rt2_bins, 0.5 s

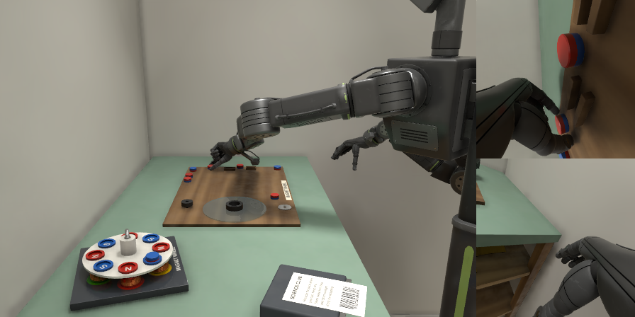R 430 -147 13, 20 29 -93, 98 -5 20, 81, tips 13 -10 103, 18 89 104, 3 90 105, -11 90 102, -24 88 86. L 694 262 20, 41 65 -64, -84 53 0, 20, tips 13 -17 105, 13 -62 106, 6 -36 62, -8 -34 55, -18 -33 50. Base. Camera -411 1044 430, 75 -61 -27, -63 -77 -1

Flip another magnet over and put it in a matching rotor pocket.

0 128 128 128 128 128 128 0 128 128 128 128 128 128 128 128 128 128 128 128 128 128 128 128 128 128 128 128 128 225 128 122 128 128 135 128 128 128 128 128 128 128 128 128 128 128 128 128
